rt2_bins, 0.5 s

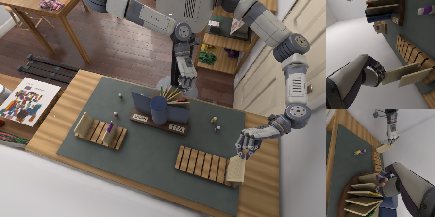R 487 97 1071, 37 -18 -91, 62 78 10, 14, tips 15 32 124, 24 61 125, 6 61 125, -10 40 66, -22 40 59. L 723 384 1066, 86 -10 -50, 7 99 -7, 0, tips 15 -39 124, 24 -54 126, 6 -54 125, -9 -40 59, -21 -41 54. Base. Camera 910 128 1678, -43 -13 -89, -27 96 -1

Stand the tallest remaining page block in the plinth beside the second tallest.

0 171 64 150 126 129 168 212 128 128 128 128 128 128 128 128 128 128 128 128 129 127 129 69 114 170 129 123 92 255 128 128 128 128 128 128 128 128 128 128 127 127 127 127 126 128 128 128
